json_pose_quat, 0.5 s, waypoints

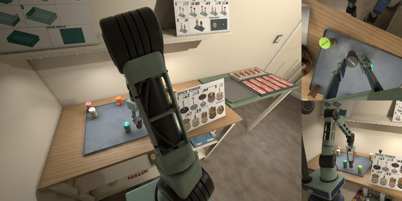R 465 19 982, 0 -1 -100, -58 81 0, 42. Base. Head -20 43. Camera -2 107 1576, 69 -25 -68, -35 -94 0
{"arm": {"position": [0.465, 0.019, 0.982], "rotation": [0.000, 0.305, -0.952, 0.003], "gripper": 0.042}, "base": [0.000, 0.000, 0.000], "head": [-0.354, 0.745]}

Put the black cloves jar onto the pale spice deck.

{"arm": {"position": [0.519, -0.120, 1.115], "rotation": [0.004, 0.413, -0.911, -0.001], "gripper": 0.033}, "head": [-0.352, 0.745]}
